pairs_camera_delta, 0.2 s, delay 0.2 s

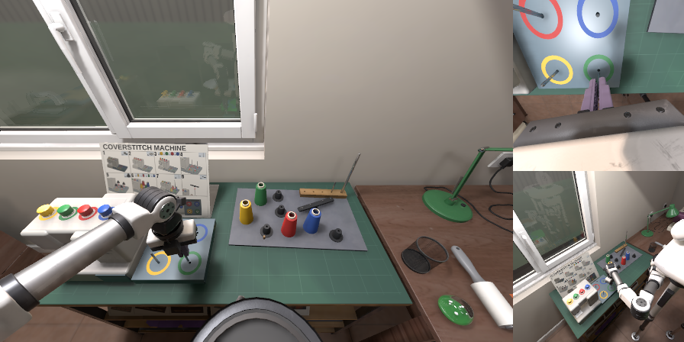R -216 239 549, 1 75 66, 98 -14 15, 5. Base. Head 0 42. Camera 660, 0 -74 -67

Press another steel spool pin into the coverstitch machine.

position x=+1 y=+13 z=+11 grip=-5 | base forward=+0 left=+0 turn_left=+0.0
